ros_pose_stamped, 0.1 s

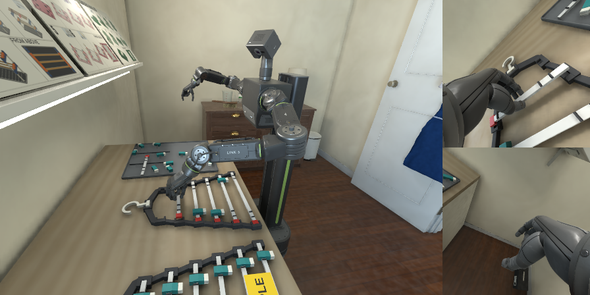R 441 -402 223, 0 0 -100, 96 -26 0, 36, tips 13 6 105, 12 72 106, 5 36 62, -8 34 56, -18 33 50. L 524 428 39, -2 -1 -100, -100 -5 2, 10, tips 13 -26 105, 20 -48 106, 6 -49 105, -8 -34 54, -18 -33 48. Base. Camera 500 1042 523, -19 -89 -42, -98 20 4
right_pose: {position: {x: 0.4406, y: -0.4022, z: 0.2230}, orientation: {x: -0.795, y: -0.607, z: -0.001, w: 0.000}}
right_gripper: {position: 0.0356}
right_thumb: {thumb_x: 0.0127, thumb_y: 0.0060, thumb_z: 0.1046}
right_index: {index_x: 0.0125, index_y: 0.0722, index_z: 0.1056}
right_middle: {middle_x: 0.0052, middle_y: 0.0362, middle_z: 0.0620}
right_ring: {ring_x: -0.0081, ring_y: 0.0338, ring_z: 0.0555}
right_little: {little_x: -0.0177, little_y: 0.0332, little_z: 0.0498}
left_pose: {position: {x: 0.5242, y: 0.4283, z: 0.0385}, orientation: {x: 0.724, y: -0.689, z: -0.006, w: 0.011}}
left_gripper: {position: 0.0095}
left_thumb: {thumb_x: 0.0128, thumb_y: -0.0264, thumb_z: 0.1046}
left_index: {index_x: 0.0204, index_y: -0.0482, index_z: 0.1057}
left_middle: {middle_x: 0.0055, middle_y: -0.0489, middle_z: 0.1054}
left_ring: {ring_x: -0.0083, ring_y: -0.0344, ring_z: 0.0535}
left_little: {little_x: -0.0183, little_y: -0.0331, little_z: 0.0478}
base: {forward: 0.0000, left: 0.0000, turn_left: 0.000}

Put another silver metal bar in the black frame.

right_pose: {position: {x: 0.4407, y: -0.4020, z: 0.2230}, orientation: {x: -0.795, y: -0.607, z: -0.001, w: 0.000}}
right_gripper: {position: 0.0360}
right_thumb: {thumb_x: 0.0128, thumb_y: 0.0059, thumb_z: 0.1049}
right_index: {index_x: 0.0125, index_y: 0.0724, index_z: 0.1056}
right_middle: {middle_x: 0.0052, middle_y: 0.0362, middle_z: 0.0621}
right_ring: {ring_x: -0.0081, ring_y: 0.0338, ring_z: 0.0556}
right_little: {little_x: -0.0183, little_y: 0.0331, little_z: 0.0490}
left_pose: {position: {x: 0.5242, y: 0.4285, z: 0.0359}, orientation: {x: 0.724, y: -0.689, z: 0.002, w: 0.015}}
left_gripper: {position: 0.0000}
left_thumb: {thumb_x: 0.0130, thumb_y: -0.0298, thumb_z: 0.1044}
left_index: {index_x: 0.0200, index_y: -0.0463, index_z: 0.1051}
left_middle: {middle_x: 0.0055, middle_y: -0.0477, middle_z: 0.1049}
left_little: {little_x: -0.0181, little_y: -0.0331, little_z: 0.0476}
base: {forward: 0.0000, left: 0.0001, turn_left: 0.000}
